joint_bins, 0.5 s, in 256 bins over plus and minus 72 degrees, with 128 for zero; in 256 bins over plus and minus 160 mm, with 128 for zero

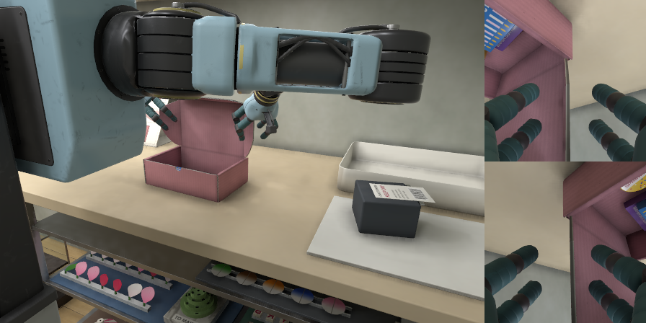R joints 84 65 -90 119 -103 46 103, 517 -142 1011, 46 46 -76, -70 72 1, 45, tips 18 -31 131, 19 30 131, -19 30 131, -19 -30 131. L joints 88 64 -93 118 -100 45 101, 520 141 1011, 45 -47 -76, 72 70 -1, 45, tips 19 31 131, 19 -30 131, -19 -30 131, -19 31 131. Torso joints 725. Base. Camera -280 -494 1223, 85 40 -33, 43 -90 1

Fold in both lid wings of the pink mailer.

127 148 134 130 164 129 71 102 128 128 128 128 128 128 128 128 128 128 128 128 127 147 134 129 164 131 70 103 128 128 128 128 128 128 128 128 128 128 128 128 128 128 128 128
